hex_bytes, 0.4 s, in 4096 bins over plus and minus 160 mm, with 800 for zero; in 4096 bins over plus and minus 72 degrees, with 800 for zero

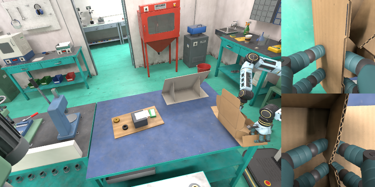R 581 911 828, -37 93 0, -2 -1 100, 0, tips 19 -6 127, 19 7 128, -19 8 128, -19 -5 127. L 616 842 557, 0 100 -8, -3 8 100, 0, tips 18 3 130, 19 -11 129, -19 -10 129, -19 4 131. Base. Camera 936, -8 58 81, 99 13 0

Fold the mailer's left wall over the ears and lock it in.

800807802800800800FFF7FC7F18058008008008008008008007ED8108049E577A8757FE803FFF8008008008008107EE800800800800800800800800800
